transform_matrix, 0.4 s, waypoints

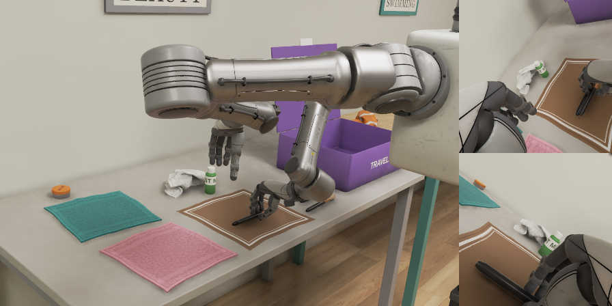R 547 11 27, 39 0 -92, 92 0 39, 10, tips 17 39 134, 25 65 136, 6 65 136, -12 64 132. L 482 218 232, -5 2 -100, -87 48 5, 104, tips 9 10 133, 25 -112 135, 7 -113 135, -11 -113 131. Base. Camera -357 1099 667, 66 -69 -31, -71 -71 7
right matrix: 0.003 0.921 0.390 0.547 1.000 -0.002 -0.005 0.011 -0.004 0.390 -0.921 0.027; gripper: 0.010; thumb: 0.017 0.039 0.134; index: 0.025 0.065 0.136; middle: 0.006 0.065 0.136; ring: -0.012 0.064 0.132
left matrix: -0.482 -0.875 -0.048 0.482 -0.876 0.481 0.022 0.218 0.004 0.052 -0.999 0.232; gripper: 0.104; thumb: 0.009 0.010 0.133; index: 0.025 -0.112 0.135; middle: 0.007 -0.113 0.135; ring: -0.011 -0.113 0.131
base: 0.000 0.000 0.000

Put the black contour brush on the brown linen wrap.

right matrix: 0.003 0.921 0.390 0.547 1.000 -0.001 -0.005 0.011 -0.004 0.390 -0.921 0.026; gripper: 0.000; thumb: 0.017 0.047 0.131; index: 0.024 0.060 0.134; middle: 0.006 0.063 0.135; ring: -0.012 0.065 0.132
left matrix: -0.482 -0.875 -0.048 0.482 -0.876 0.481 0.023 0.219 0.003 0.053 -0.999 0.232
